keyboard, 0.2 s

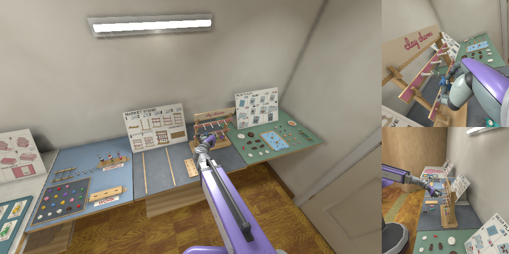R 97 691 692, -28 41 87, 95 0 31, 1, tips 18 32 103, 19 62 105, 7 33 76, -8 29 68, -17 30 60. Base. Camera 877, 0 67 74, 100 0 0

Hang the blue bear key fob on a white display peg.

> d1 x1 middle 0 0 2 ring 0 1 1
